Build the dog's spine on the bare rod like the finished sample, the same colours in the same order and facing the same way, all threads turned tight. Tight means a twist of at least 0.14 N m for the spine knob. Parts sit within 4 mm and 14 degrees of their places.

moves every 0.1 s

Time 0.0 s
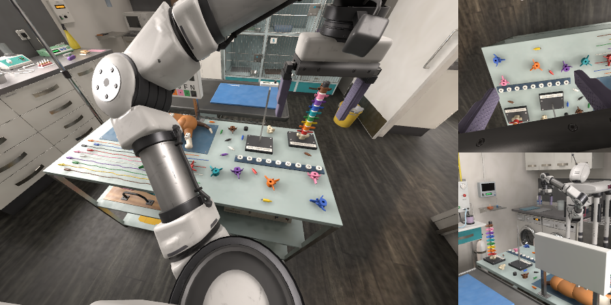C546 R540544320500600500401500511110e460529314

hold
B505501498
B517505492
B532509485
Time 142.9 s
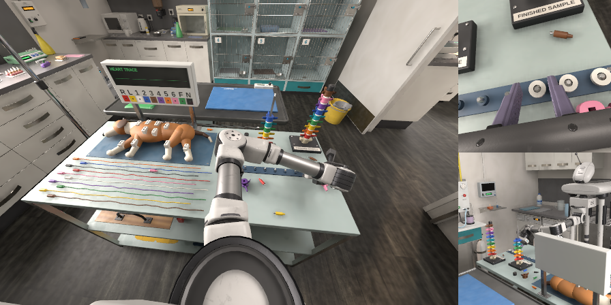C546 R591644361507571570599500489038e500586340

R501511505500500500462
R501507503
R500504501
hold
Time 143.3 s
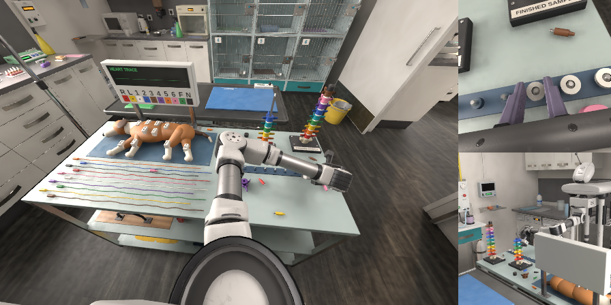C546 R592647362507571570599500490026e500587340

hold
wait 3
R500491500
R500480500
R498466502
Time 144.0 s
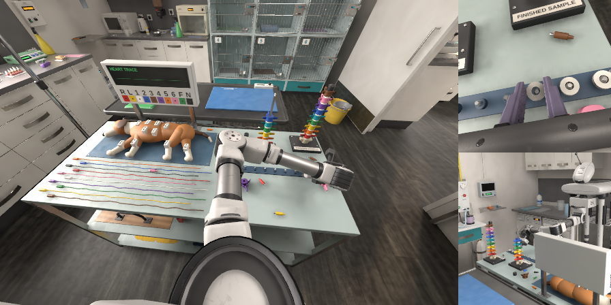C546 R592643362507571570599500489026e500585340

R494457504
R489451508
R485450511
R481451513
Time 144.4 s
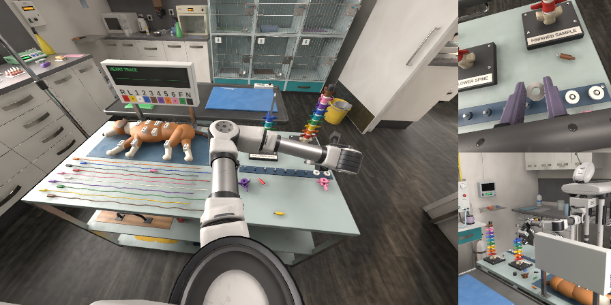C546 R588624365507571570599500490026e494576340

R479453515e476472495
R477454517
R476455518
R475455518
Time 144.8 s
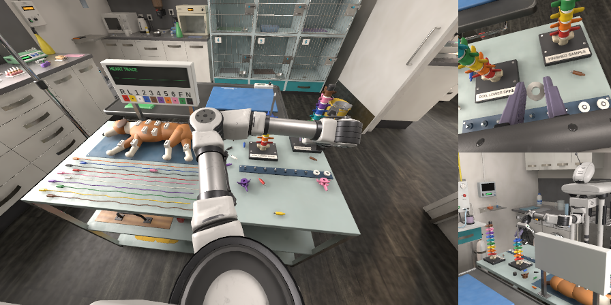C546 R578604372507571570599500490026e483565338

R474455518
R474456518
R475456518
R475456519
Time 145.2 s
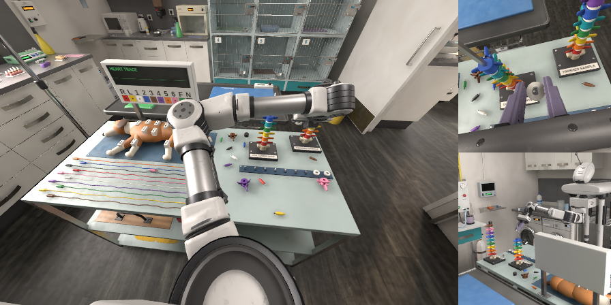C546 R567585380507571570599500490026e473557334

R475456519
R473459522
R472464526
R472475530
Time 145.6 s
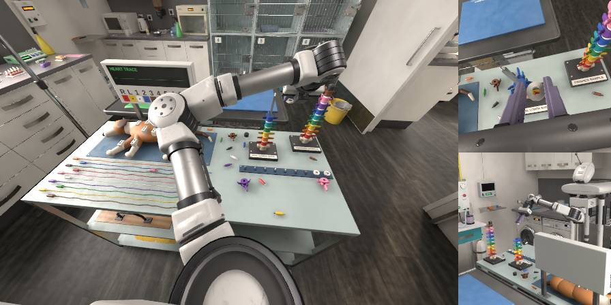C546 R556568389507571570599500490026e467551329

R473487532
R478497528
R485503522
R493503512
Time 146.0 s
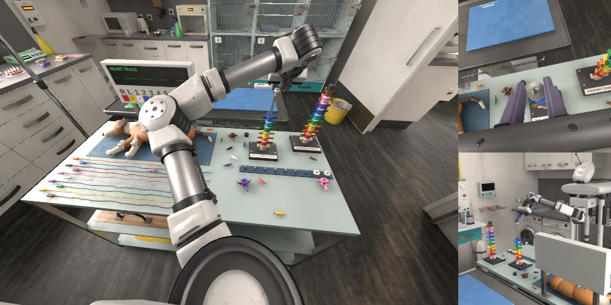C546 R547565401507571570599500490026e463552328

hold
hold
hold
R501502499
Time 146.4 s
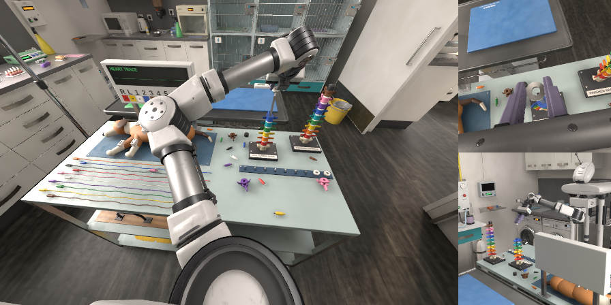C546 R546565402507571571599501490026e463553328

R501504498
R501507499
R500510500500500499500
R500514500
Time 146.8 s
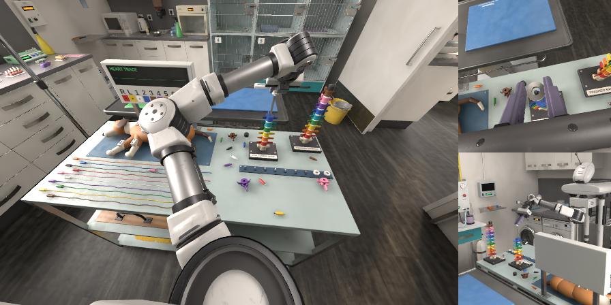C546 R547569402507571571599500490026e462554328

R500519500
R500528500
R500537500
R500539500
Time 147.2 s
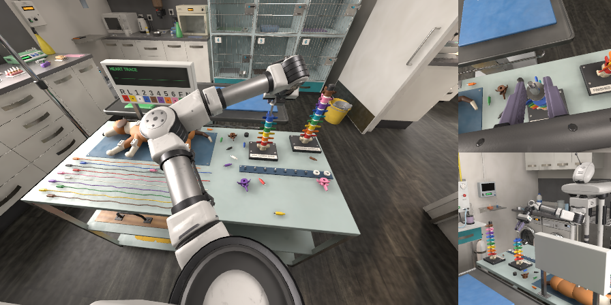C546 R547581402507570571599500490026e460560329

R500536500
R500528500
R500520500
R500511500
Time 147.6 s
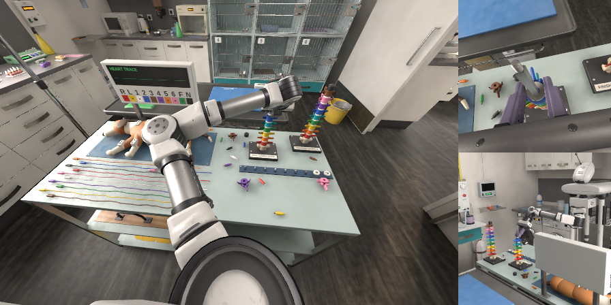C546 R547592402508570571599500490026e458566329

R500508500
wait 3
R500500500500500500514
hold
hold
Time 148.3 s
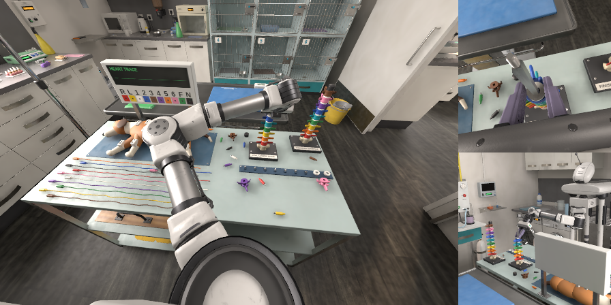C546 R547593402507570571599500490026e458567329

hold
hold
hold
hold
hold
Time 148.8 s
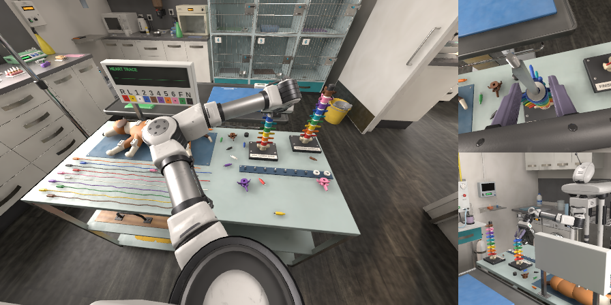C546 R547593402507570571599500490040e458567329

R499493493
R498486486500501500500
R496481477500504500500
R495483473500509500500
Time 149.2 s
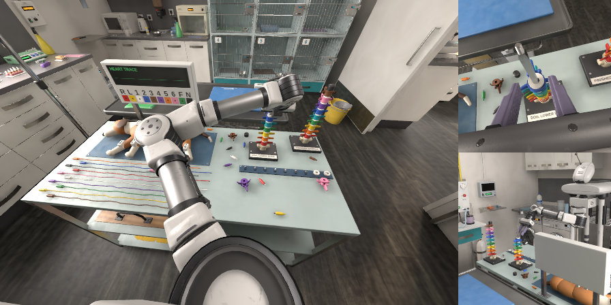C546 R546587395510570570599500486040e455565327

R493490474500516500500
R491499477499522500540
R490507480499526500540
R490512482500528500540
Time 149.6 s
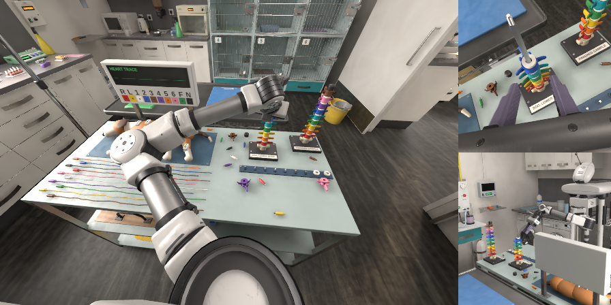C546 R542588385532571563589500455051e443569319

R490515484500529500539
R490517486500530500500
R490518487500530499500
R490518488500530500500
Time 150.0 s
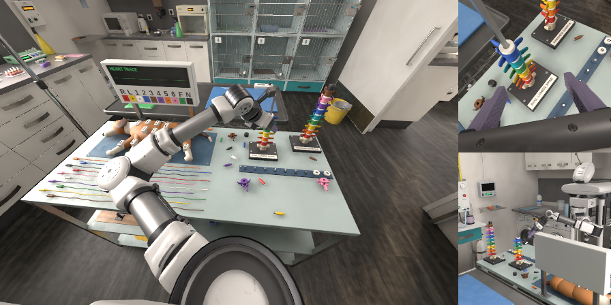C546 R537595379556570544562500422083e432583309

R490518488500530500500
R489519488500530500500e501532494
R489519488500530500500
R490519488500530500500
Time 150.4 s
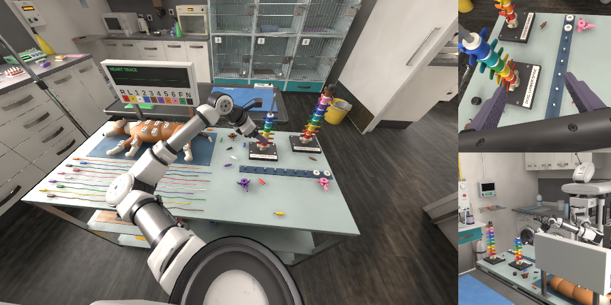C546 R533603374569570517524500403083e432596306

R490519487500530500500
R489519487500530500500
R489518488500530500500
R489518488500530501500
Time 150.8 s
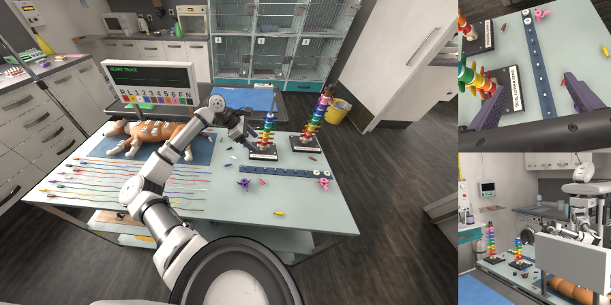C546 R528611369570570486481500402083e436602308

R489519488501530501500
R489519488501529500500
R489519488500529500500
R489519488500530500500e511487515
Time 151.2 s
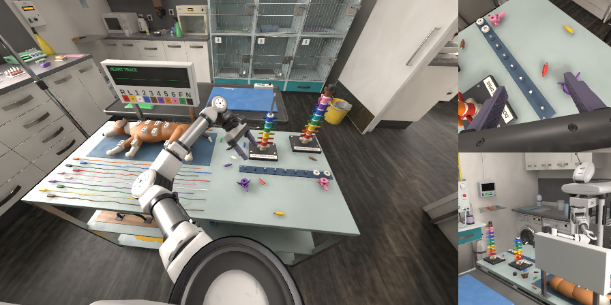C546 R524619364558570459442500419083e441603314

R489520488500530500500e506471515
R489520487500529500500e505465514
R489523486500529500500e508466514
R489525486500529500500e512470515
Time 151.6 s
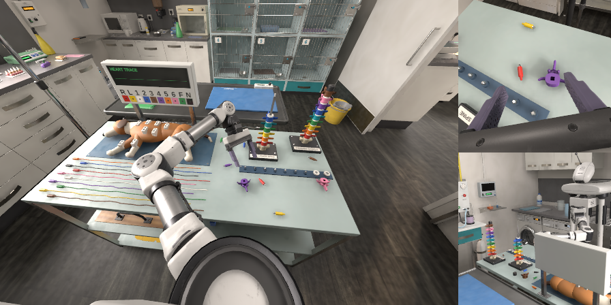C546 R519628358535570438413500451083e444591320

R491529485501527500500e511477511
R493532483501523500500e511484510
R495529485500516501500e508488507
R498524489500508501500e504497503
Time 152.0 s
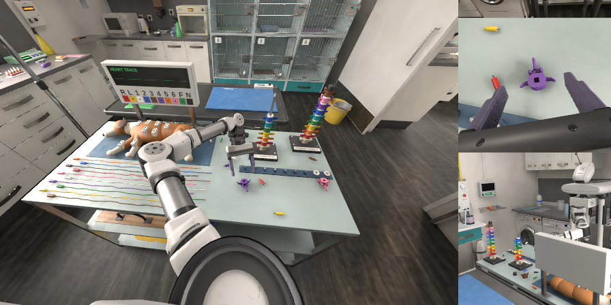C546 R516640352515570431402500478083e449583324

R500513494501503500500e500502500
Re499502499
R500501500500500500500
hold
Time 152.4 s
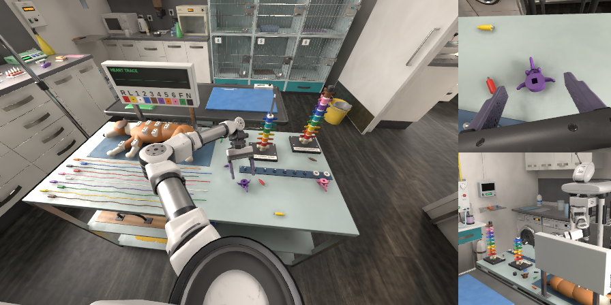C546 R516644351515571431402500479083e449585324

R500500500
R501501499
R502508495500498500500
R503516491500497500500
